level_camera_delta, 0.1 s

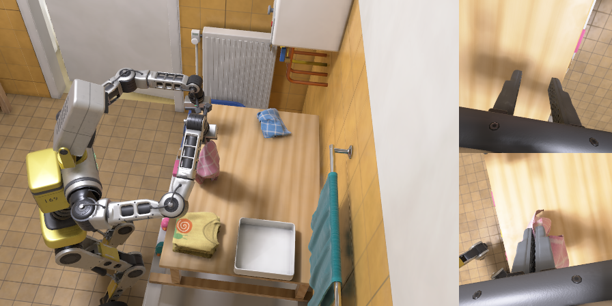R -34 1358 1157, 15 88 44, 99 -10 -13, 3. L -70 1547 1433, 11 99 -1, -99 11 11, 36. Base. Camera 2484, 3 78 62, 100 -4 0

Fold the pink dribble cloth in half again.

R501471500505501495499 B500500500
